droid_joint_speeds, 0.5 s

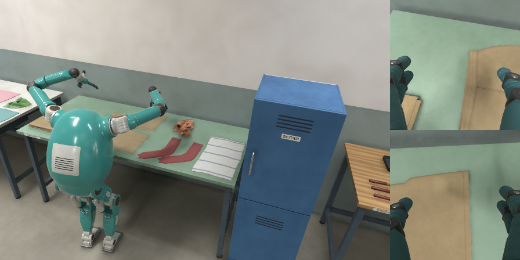R joints 98 59 -61 70 -112 72 -49, 734 -284 933, 50 -4 -87, -11 -99 -1, 124, tips 0 -71 146, 12 70 147, -12 70 147. L joints 113 85 -55 120 -103 86 -28, 552 245 1131, 69 1 -73, 1 -100 -1, 123, tips 0 71 146, 12 -70 147, -12 -70 147. Torso joints 410. Base. Camera -1410 -966 2030, 85 14 -51, 19 -98 5

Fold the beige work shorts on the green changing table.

[-0.01, -0.07, -0.01, -0.14, -0.01, -0.06, -0.06, 0.31, 0.000, 0.018, 0.000, 0.000, -0.033, 0.000, 0.000, -0.033, 0.000, -0.15, -0.26, -0.13, -0.18, -0.19, -0.10, 0.00, 0.31, 0.000, -0.019, 0.001, 0.000, 0.031, 0.001, 0.000, 0.031, 0.001, 0.000, 0.000, 0.000, 0.000]
